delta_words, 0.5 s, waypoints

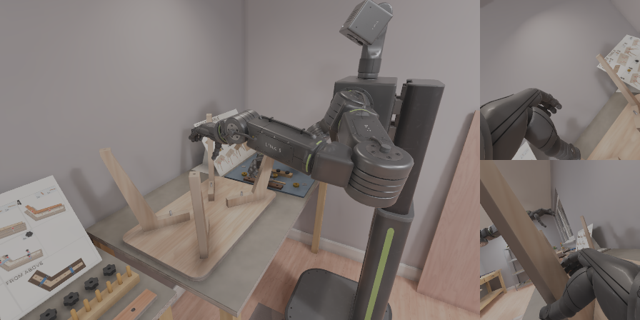R 94 472 965, 28 30 -91, -86 -35 -38, 66, tips 13 0 104, 17 78 105, 3 79 106, -10 79 102, -23 78 91. L -102 264 721, -36 85 38, 58 52 -63, 67, tips 12 1 105, 17 -79 106, 3 -79 105, -11 -79 102, -23 -80 90. Base. Camera 605, 0 39 92, 100 1 0

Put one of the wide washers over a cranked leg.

R left 5 up 19 away 60 tipaway 2 cw 1 tipright 3 open 1t500500500i500500500m500500500r500500500l500502500 L right 0 tipaway 0 open 1t500500500i500500500r500500500l500500500 B500500500
